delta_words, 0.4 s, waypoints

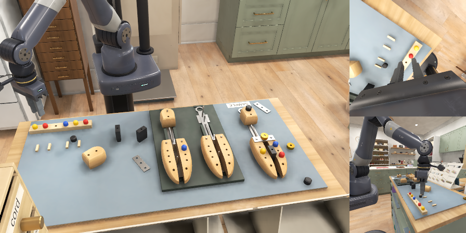R -464 652 802, 1 100 0, -85 1 53, 24. Base. Camera 766, 1 64 77, 100 -1 0

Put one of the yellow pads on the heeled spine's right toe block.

R left 37 down 43 away 9 cw 4 B500500500
